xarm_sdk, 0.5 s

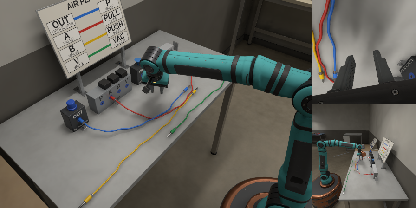R 736 47 944, 14 -28 -95, 89 45 0, 33. Camera 174 725 1697, 47 -55 -69, -77 -64 -1
arm.set_servo_cartesian([735.8, 46.9, 943.7, 179.9, 18.4, 116.9])
arm.set_gripper_position(252)

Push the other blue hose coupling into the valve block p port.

arm.set_servo_cartesian([691.4, -74.4, 933.8, 180.2, 18.3, 94.0])
